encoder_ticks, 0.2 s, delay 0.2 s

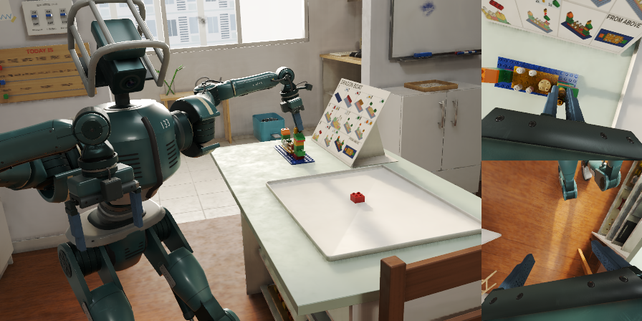R joints 121 62 -97 124 -66 99 -117, 343 -237 182, 0 0 -100, 0 100 0, 110. L joints 82 139 -77 83 -86 84 2, 12 744 132, 13 21 -97, 84 -54 0, 15. Torso joints 260. Base. Camera 1091 -579 558, -70 65 -31, 69 72 -7
3425,2749,943,3457,1292,3169,719,110,2987,3632,1170,2995,1072,3006,2075,15,260,0,0,2048

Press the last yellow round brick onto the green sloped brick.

3425,2748,943,3457,1292,3169,719,110,2992,3632,1159,2997,1070,2999,2075,0,260,0,0,2048
